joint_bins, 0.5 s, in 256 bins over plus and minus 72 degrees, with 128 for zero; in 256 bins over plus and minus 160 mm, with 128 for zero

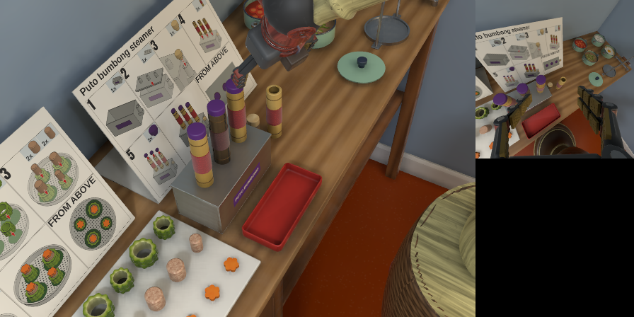R joints -20 -23 32 113 -42 47 -116, 497 29 345, 45 -36 -82, -35 -91 21, 100. Torso joints 244. Camera 52 602 964, 44 -47 -77, -78 -63 -6

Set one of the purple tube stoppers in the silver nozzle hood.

138 114 134 144 117 84 115 96 128
